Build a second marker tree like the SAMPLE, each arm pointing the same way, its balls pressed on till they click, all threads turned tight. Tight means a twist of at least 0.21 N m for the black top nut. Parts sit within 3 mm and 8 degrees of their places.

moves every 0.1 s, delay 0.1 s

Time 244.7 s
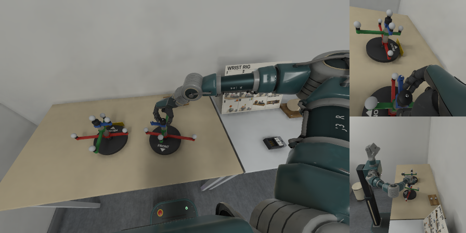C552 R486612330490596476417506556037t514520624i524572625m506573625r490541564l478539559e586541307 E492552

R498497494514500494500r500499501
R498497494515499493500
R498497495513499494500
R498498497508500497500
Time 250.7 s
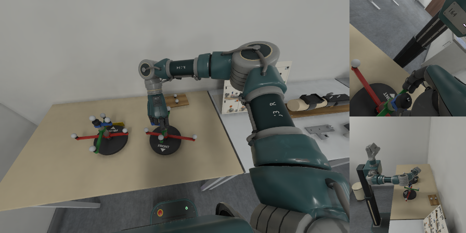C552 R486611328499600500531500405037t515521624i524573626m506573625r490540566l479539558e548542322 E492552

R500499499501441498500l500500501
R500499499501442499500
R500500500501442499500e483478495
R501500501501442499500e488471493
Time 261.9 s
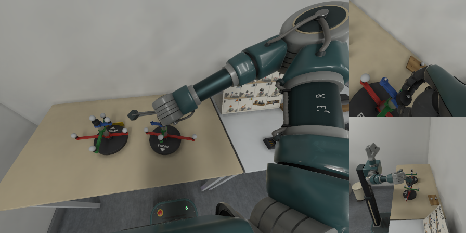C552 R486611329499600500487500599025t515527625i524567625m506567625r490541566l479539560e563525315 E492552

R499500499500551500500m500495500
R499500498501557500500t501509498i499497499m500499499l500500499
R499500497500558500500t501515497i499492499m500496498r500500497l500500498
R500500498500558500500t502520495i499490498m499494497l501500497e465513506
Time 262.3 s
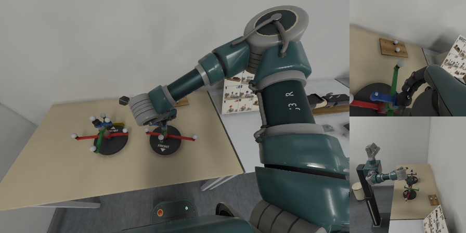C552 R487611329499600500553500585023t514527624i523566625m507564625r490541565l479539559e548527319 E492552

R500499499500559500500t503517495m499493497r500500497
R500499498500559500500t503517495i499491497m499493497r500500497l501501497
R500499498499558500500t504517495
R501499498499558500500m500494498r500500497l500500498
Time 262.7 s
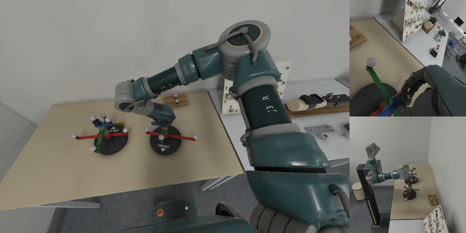C552 R487612329499600500598501520020t514528624i524565625m506563624r490540561l479539556e537533321 E492552

R501499498500558500500r500501497l500500498e499514503
R501499498500559500500
R501499498500559501500t503518495m500496499r500501497l500501498
R501499498500559501500
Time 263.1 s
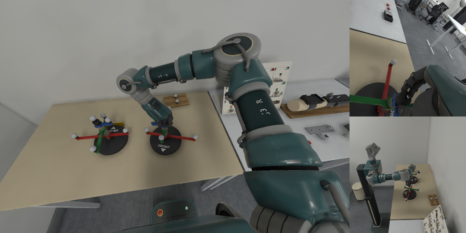C552 R487612328500600500582500443020t514528624i524564625m506562624r490541558l479540553e536538322 E492552

R502499498500558501500e529506500
R502499498500558501500t504519494i498492498r499501499l500501499
R502499498500559501500
R501499497500559501500
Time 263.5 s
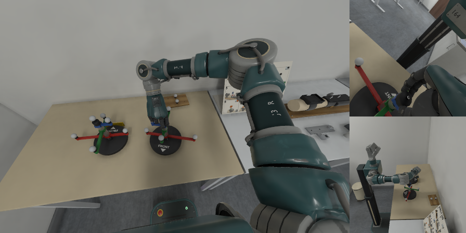C552 R486611328500600500516500401020t513527624i524563625m506562624r490542556l478541552e547541321 E492552

R501500498500559501500
R501500498500559501500t507520494r500501499l500501499e547492486
R501499498501559501500
R501500498501558501500
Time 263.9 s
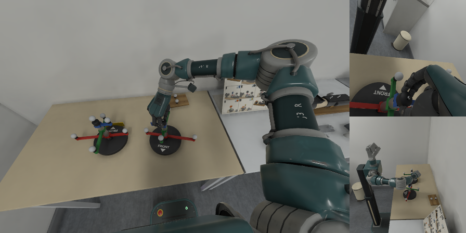C552 R486611329501600500440500420020t512527624i524563625m506562625r490543556l478542551e564540318 E492552

R502500498501557501500
R502499498500548501500
R501499497500537501500t508518495i498491497m500494498
R500499497501521500500
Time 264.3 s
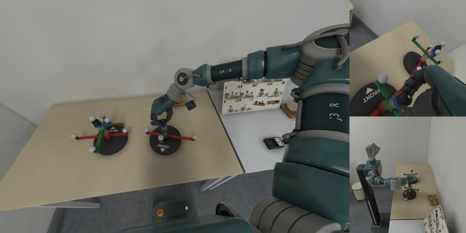C552 R486611329500600499402500479020t513529624i524565625m506564625r490543555l478542551e577531311 E492552

R500499497501508500500
hold
hold
R499500498500500500500
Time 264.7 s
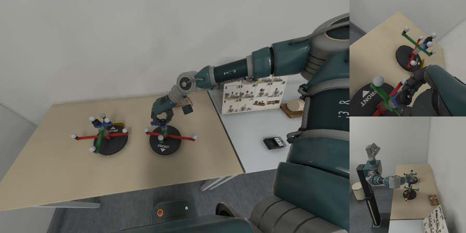C552 R486611329500600499400500492020t515529624i523566625m506563625r490543555l478542551e577526308 E492552

hold
hold
hold
R500499496501499499500t503515496m500496498
Rt501506499i500496499m500498499
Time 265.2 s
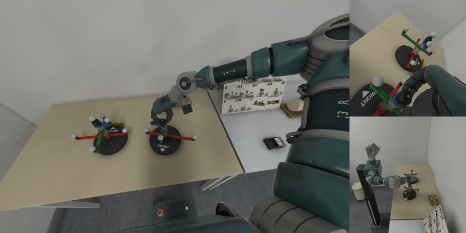C552 R486612330500600499400499493020t516529624i523566625m506563625r490543555l478542551e577526309 E492552

R500499496501498500500t500499500i500501500m500501500
R500499496501496500500
R500500496501487500500t501499500i500502500m500502500
R499500496501476500500t501498500i500502500m500502500
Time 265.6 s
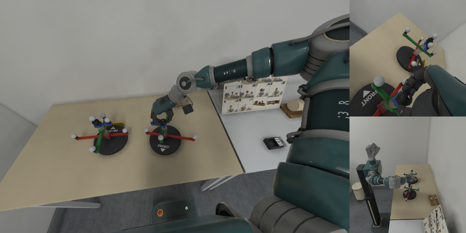C552 R486611329500600499401500489025t515527624i523568625m505565625r490543555l478542551e577526309 E492552

R499500498500460500500t501496500i500504500m500504500r500500501
R499500498500449499500t500493500i500505500m501507500r500499502l500499501
R498500498500443499500t499495500i500503500r500498506l501498505
R498500498500442500500t499498500m501503500r500499504l501498507
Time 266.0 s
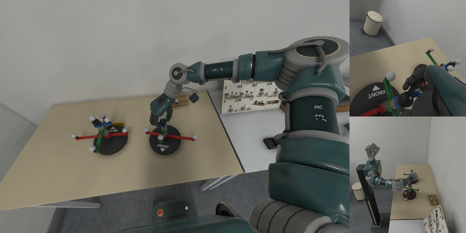C552 R486611329500600500422500437035t516521624i523572625m506571625r490542557l478541551e573537314 E492552

R498500498500441500500r500499506
R499500498500441499500r500499505e450503513
R500499498500441499500l500500502
R500499498501442499500
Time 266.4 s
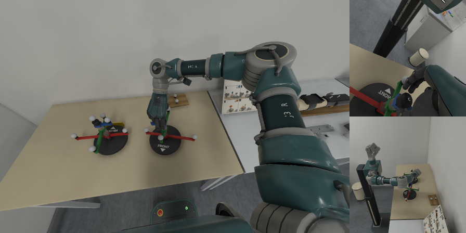C552 R486611328499600500492500400037t515521624i523573625m506573625r490540564l478540558e556542321 E492552

R500500499501442499500r500500501
R500500499501442498500l501499501
R500500500501441498500
R500499500501441499500e478488498
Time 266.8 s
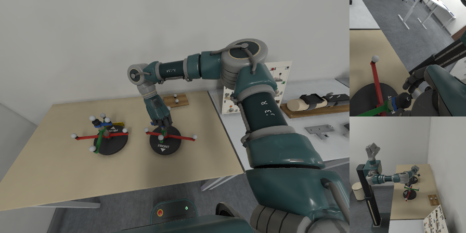C552 R487611328499600499566500425037t515520624i523573625m506573625r490540566l479539559e541541322 E492552

R500499500501441499500e482476495
R500499500501442499500e487473494
R500500500501442499500
R500500500501442499500
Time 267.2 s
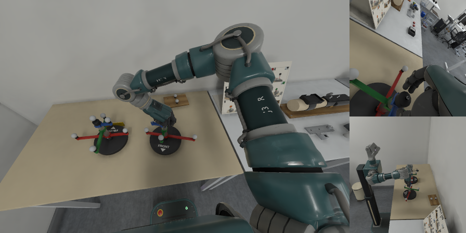C552 R487612329500600499600500496037t515521624i523573625m506573625r490540566l479539560e534534321 E492552

R500499500500442499500
R499499500500442500500
R499499499500442500500
R499500499500442500500
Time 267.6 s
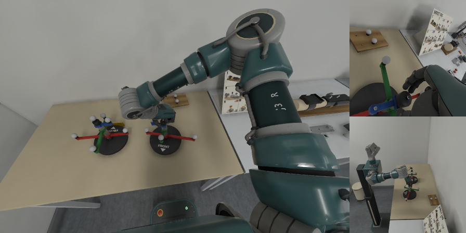C552 R487612329500600500572501570037t515521624i523573625m506573625r490540566l479539560e539528320 E492552

R499500499500443499500
R498500499500444500500
R498499499500452500500
R499499499500464500500
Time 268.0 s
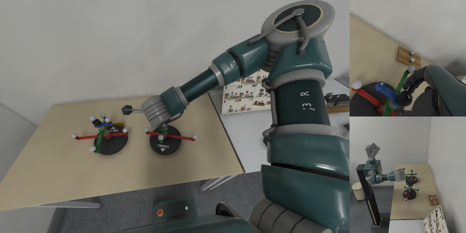C552 R486612329500600499501501600037t515521624i523573625m506573625r490540566l479539560e555525317 E492552

R499499499500480500500
hold
R498500499500499501500
hold
